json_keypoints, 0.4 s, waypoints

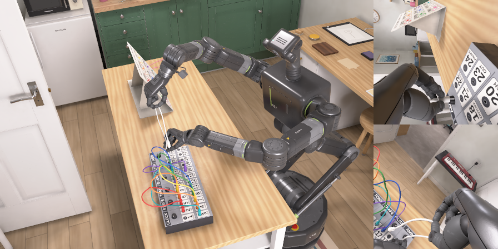R 673 -111 351, 0 0 -100, 100 -1 0, 0, tips 17 39 108, 19 51 108, 6 45 62, -10 43 56, -22 42 51. L 649 -119 110, 64 -27 -72, 27 96 -12, 2, tips 15 -36 124, 24 -52 126, 5 -54 125, -10 -43 56, -22 -42 51. Base. Camera 1096 1004 1213, -34 -70 -63, -87 49 -6
{"right": {"points": [672.9, -111.1, 471.2, 662.8, -110.6, 351.2, 682.8, -110.8, 351.2], "thumb": [17.2, 39.1, 107.6], "index": [19.2, 50.5, 108.3], "middle": [6.4, 45.2, 62.5], "ring": [-10.4, 42.6, 56.0], "little": [-22.0, 41.8, 50.9]}, "left": {"points": [572.3, -86.7, 195.9, 652.1, -108.7, 108.4, 646.1, -130.0, 111.0], "thumb": [15.2, -35.8, 124.4], "index": [23.7, -52.2, 125.6], "middle": [5.4, -54.0, 125.3], "ring": [-10.5, -42.6, 56.0], "little": [-21.9, -41.9, 50.8]}, "base": [0.0, 0.0, 0.000]}

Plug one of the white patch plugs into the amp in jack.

{"right": {"points": [672.9, -111.3, 471.1, 662.4, -110.9, 351.1, 683.0, -111.1, 351.1], "thumb": [21.2, 61.7, 91.2], "index": [24.4, 30.8, 91.9], "middle": [6.4, 44.5, 62.7], "ring": [-10.6, 42.8, 55.8], "little": [-21.4, 41.3, 51.4]}, "left": {"points": [572.3, -86.8, 196.0, 651.8, -109.9, 108.6, 646.3, -129.0, 111.0], "thumb": [16.9, -50.0, 119.4], "index": [22.1, -45.9, 122.8], "middle": [5.6, -46.8, 121.8], "ring": [-10.6, -42.5, 55.9], "little": [-21.5, -41.8, 51.0]}, "base": [-0.1, 0.2, 0.000]}
